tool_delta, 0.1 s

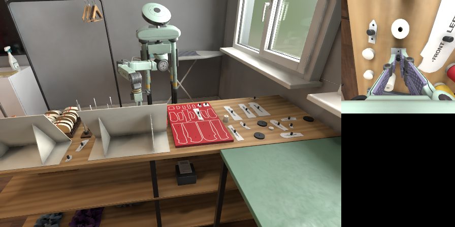R -246 638 1188, 0 100 0, 33 0 -95, 9. Base. Camera 666, -2 49 87, 100 4 0

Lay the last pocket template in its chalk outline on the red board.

R503501478500500502491
